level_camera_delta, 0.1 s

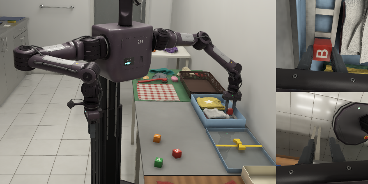R -175 694 1249, 0 100 0, -32 0 95, 30. L 637 851 1918, -1 100 0, -100 -1 -6, 34. Base. Camera 1705, 2 37 93, 100 -4 0

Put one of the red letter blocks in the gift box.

R500500500500500500500 L500506501500500500494 B500500500
